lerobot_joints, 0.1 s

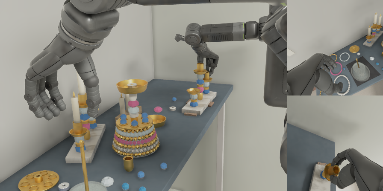R joints 39 68 -42 82 41 -105 116, 380 -611 114, 0 0 -100, -39 -92 0, 24, tips 11 26 124, 24 63 125, 7 67 126, -10 43 56, -22 41 51. L joints 48 117 -43 120 113 -50 13, 327 434 337, 0 -20 -98, -100 0 0, 47, tips 15 -16 124, 21 -78 126, 4 -78 125, -12 -78 122, -27 -80 109. Torso joints 364. Base. Camera 13 841 518, 40 -86 -32, -91 -41 -5
{"right_j1.pos": 38.9, "right_j2.pos": 68.4, "right_j3.pos": -41.5, "right_j4.pos": 81.9, "right_j5.pos": 40.6, "right_j6.pos": -104.6, "right_j7.pos": 116.0, "right_grip.pos": 25, "right_thumb_x.pos": 10.8, "right_thumb_y.pos": 25.7, "right_thumb_z.pos": 124.0, "right_index_x.pos": 24.5, "right_index_y.pos": 63.3, "right_index_z.pos": 124.9, "right_middle_x.pos": 7.0, "right_middle_y.pos": 66.6, "right_middle_z.pos": 125.9, "right_ring_x.pos": -9.8, "right_ring_y.pos": 42.7, "right_ring_z.pos": 55.9, "right_little_x.pos": -21.9, "right_little_y.pos": 41.5, "right_little_z.pos": 50.8, "left_j1.pos": 48.2, "left_j2.pos": 116.5, "left_j3.pos": -42.7, "left_j4.pos": 119.5, "left_j5.pos": 112.8, "left_j6.pos": -49.9, "left_j7.pos": 12.6, "left_grip.pos": 49, "left_thumb_x.pos": 15.3, "left_thumb_y.pos": -15.7, "left_thumb_z.pos": 124.3, "left_index_x.pos": 20.9, "left_index_y.pos": -78.2, "left_index_z.pos": 125.5, "left_middle_x.pos": 4.1, "left_middle_y.pos": -78.1, "left_middle_z.pos": 125.4, "left_ring_x.pos": -12.4, "left_ring_y.pos": -78.3, "left_ring_z.pos": 121.7, "left_little_x.pos": -27.4, "left_little_y.pos": -80.3, "left_little_z.pos": 109.3, "t1.pos": 363.9, "forward.pos": 0.0, "left.pos": 0.0, "turn_left.pos": 0.0}

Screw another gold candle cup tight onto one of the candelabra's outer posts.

{"right_j1.pos": 35.8, "right_j2.pos": 72.1, "right_j3.pos": -41.7, "right_j4.pos": 86.8, "right_j5.pos": 41.3, "right_j6.pos": -98.5, "right_j7.pos": 111.2, "right_grip.pos": 28, "right_thumb_x.pos": 11.8, "right_thumb_y.pos": 24.2, "right_thumb_z.pos": 124.0, "right_index_x.pos": 24.5, "right_index_y.pos": 65.7, "right_index_z.pos": 124.9, "right_middle_x.pos": 7.0, "right_middle_y.pos": 68.5, "right_middle_z.pos": 125.9, "right_ring_x.pos": -10.7, "right_ring_y.pos": 42.5, "right_ring_z.pos": 55.9, "right_little_x.pos": -21.2, "right_little_y.pos": 40.6, "right_little_z.pos": 51.6, "left_j1.pos": 48.2, "left_j2.pos": 116.5, "left_j3.pos": -42.7, "left_j4.pos": 119.6, "left_j5.pos": 112.8, "left_j6.pos": -49.9, "left_j7.pos": 12.6, "left_grip.pos": 50, "left_thumb_x.pos": 15.4, "left_thumb_y.pos": -15.5, "left_thumb_z.pos": 124.3, "left_index_x.pos": 20.9, "left_index_y.pos": -78.4, "left_index_z.pos": 125.6, "left_middle_x.pos": 4.1, "left_middle_y.pos": -78.2, "left_middle_z.pos": 125.3, "left_ring_x.pos": -12.4, "left_ring_y.pos": -78.1, "left_ring_z.pos": 121.7, "left_little_x.pos": -27.4, "left_little_y.pos": -80.1, "left_little_z.pos": 109.3, "t1.pos": 363.9, "forward.pos": 0.0, "left.pos": 0.0, "turn_left.pos": 0.0}
